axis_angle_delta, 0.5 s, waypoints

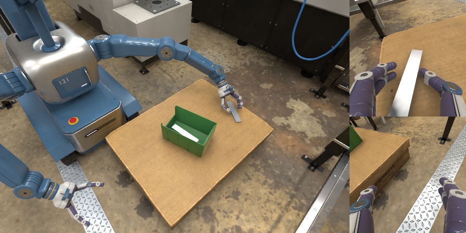R 617 -212 212, 55 50 -66, 57 -81 -13, 126, tips 0 -75 146, 12 74 147, -12 74 147. L 682 644 178, 80 -11 -59, -27 -94 -20, 47, tips 0 32 146, 12 -31 147, -12 -32 147. Camera 1011 -132 1047, -46 43 -77, 68 74 0

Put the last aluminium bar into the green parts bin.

right position: 0.0 0.0 0.0; rotation: 0.55 0.21 0.81 0.1
left position: 0.1 0.0 -0.9; gripper: 4.7; thumb: 0.0 0.0 0.0; index: 0.0 0.0 0.0; middle: 0.0 0.0 0.0
